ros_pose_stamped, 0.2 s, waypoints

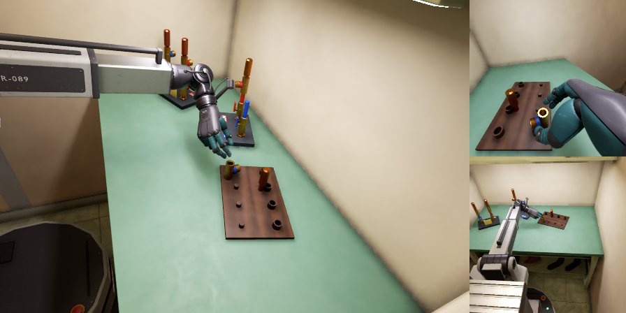R 730 -130 110, 50 -36 -79, -59 -81 0, 46, tips 15 17 122, 23 77 123, 6 78 123, -8 31 78, -18 32 70. Base. Camera 422 -683 605, 40 66 -64, 90 -41 15
pose: {position: {x: 0.7300, y: -0.1297, z: 0.1101}, orientation: {x: 0.899, y: -0.292, z: 0.312, w: 0.100}}
gripper: {position: 0.0459}
thumb: {thumb_x: 0.0149, thumb_y: 0.0170, thumb_z: 0.1221}
index: {index_x: 0.0234, index_y: 0.0774, index_z: 0.1231}
middle: {middle_x: 0.0061, middle_y: 0.0783, middle_z: 0.1227}
ring: {ring_x: -0.0084, ring_y: 0.0312, ring_z: 0.0781}
little: {little_x: -0.0179, little_y: 0.0323, little_z: 0.0702}
base: {forward: 0.0000, left: 0.0000, turn_left: 0.000}

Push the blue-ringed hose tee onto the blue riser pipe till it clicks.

pose: {position: {x: 0.7227, y: -0.1394, z: 0.1011}, orientation: {x: 0.882, y: -0.347, z: 0.297, w: 0.117}}
thumb: {thumb_x: 0.0151, thumb_y: 0.0174, thumb_z: 0.1219}
index: {index_x: 0.0233, index_y: 0.0769, index_z: 0.1230}
middle: {middle_x: 0.0069, middle_y: 0.0782, middle_z: 0.1226}
ring: {ring_x: -0.0085, ring_y: 0.0313, ring_z: 0.0771}
little: {little_x: -0.0179, little_y: 0.0325, little_z: 0.0703}
base: {forward: 0.0001, left: 0.0001, turn_left: 0.000}
